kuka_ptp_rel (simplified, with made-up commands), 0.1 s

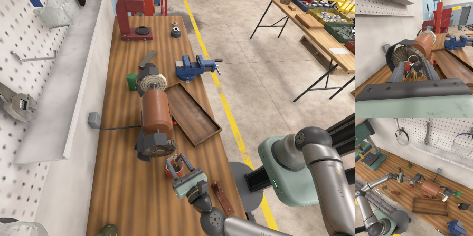R joints -72 82 -85 99 -3 41 91, 614 12 214, 37 -92 -13, -93 -37 0, 49. Torso joints 579. Camera 675 210 802, -13 -54 -83, -99 14 7

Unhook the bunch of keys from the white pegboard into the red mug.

PTP_REL {A1 1.53, A2 2.02, A3 0.98, A4 -2.38, A5 0.93, A6 3.62, A7 1.69}
GRIP(39.5)
